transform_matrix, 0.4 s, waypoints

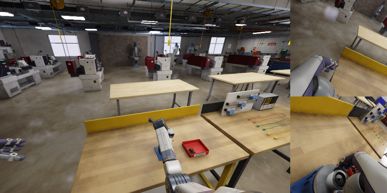R 566 -555 1005, 0 0 -100, 12 -99 0, 35, tips 9 21 124, 24 70 125, 6 71 125, -10 43 56, -22 42 51. L 612 144 1314, 9 -81 -58, -97 -20 14, 96, tips 15 12 123, 21 -106 124, 4 -106 125, -13 -107 122, -28 -104 102. Base. Camera 126 -53 1643, 75 -53 -40, -57 -82 0
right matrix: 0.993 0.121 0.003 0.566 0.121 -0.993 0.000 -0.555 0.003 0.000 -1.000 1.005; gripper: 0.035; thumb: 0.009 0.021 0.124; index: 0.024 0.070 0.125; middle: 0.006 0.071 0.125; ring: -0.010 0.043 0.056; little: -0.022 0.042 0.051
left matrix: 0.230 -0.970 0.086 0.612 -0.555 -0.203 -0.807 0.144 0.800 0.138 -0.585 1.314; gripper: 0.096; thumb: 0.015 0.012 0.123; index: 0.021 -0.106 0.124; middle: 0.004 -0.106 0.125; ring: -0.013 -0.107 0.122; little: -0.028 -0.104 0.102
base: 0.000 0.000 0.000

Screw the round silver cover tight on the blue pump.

right matrix: 0.992 0.130 0.001 0.566 0.130 -0.992 0.002 -0.555 0.001 -0.002 -1.000 1.005; gripper: 0.020; thumb: 0.026 0.060 0.109; index: 0.021 0.052 0.119; middle: 0.005 0.053 0.118; ring: -0.010 0.043 0.055; little: -0.021 0.041 0.051
left matrix: 0.229 -0.970 0.086 0.612 -0.555 -0.203 -0.807 0.144 0.800 0.137 -0.585 1.314
